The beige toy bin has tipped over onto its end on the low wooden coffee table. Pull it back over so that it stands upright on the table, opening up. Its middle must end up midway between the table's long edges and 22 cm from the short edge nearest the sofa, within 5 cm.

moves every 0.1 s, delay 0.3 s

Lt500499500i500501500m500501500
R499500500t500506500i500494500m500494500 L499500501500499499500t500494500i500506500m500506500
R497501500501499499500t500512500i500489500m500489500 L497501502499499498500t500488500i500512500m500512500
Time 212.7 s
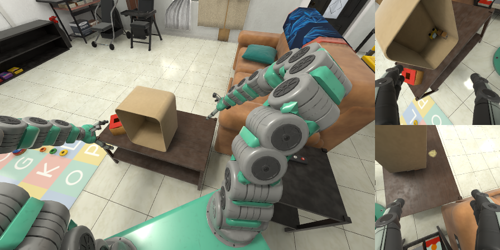C550 R540664418463583542549479584126t500425646i512574647m488574647e581557353 L390658362530579554536543417126t500575645i512426647m488426647e367556282

R495503501503498499500t500511500i500489500m500489500 L493502505498497495500t500489500i500511500m500511500
R492504501505497498500t500509499i500490499m500490499 L490504507497495492500t500491500i500511500m500511500
R489505501507496497500t500507500i500490500m500490500 L487505510495494489500t500493500i500510500m500510500
R486506501508496497500t500506500i500496500m500496500 L483506513495492487500t500494500i500504500m500504500
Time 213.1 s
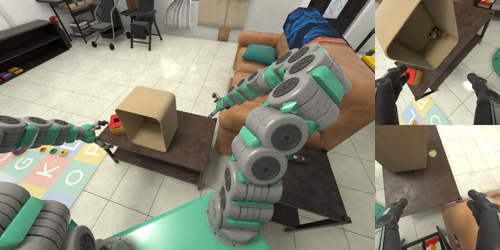C550 R539664419464583542548478585114t500434646i512565647m488565647e581557353 L389658362530579553538541417113t500566646i512435647m488435647e366556282

R486508503509495497500t500506500i500496500m500496500 L483507514494491486500t500494500i500504500m500504500
R485509502510495497500t500503501i500493500m500493500 L481507516494490485500t500501500i500504500m500504500
R484508502510494496500t500497500i500498500m500498500 L481508516494491484500t500489501i500514500m500514500
R483508501510494497500t500501500 L480507517494490484500t500499500i500501500m500501500
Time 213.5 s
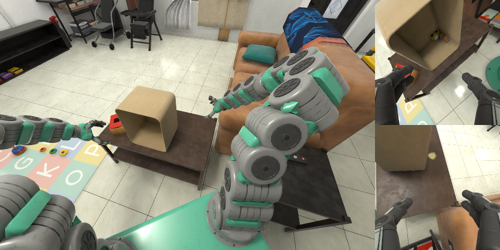C550 R534667419464580549543468584096t500443646i512556647m488556647e580561353 L384660367538577552552528419095t500557646i512445647m488445647e362561286

R484508502511494497500t500511500i500492500m500492500 L481509517494490485500t500492500i500504500m500504500
R484509501511494497500t500502500i500501500m500501500 L482509518494490485500t500503499i500494500m500494500
R483509500510493497500t500499499 L482509518494490484500
R482508501510493497500 L482509519495490484500
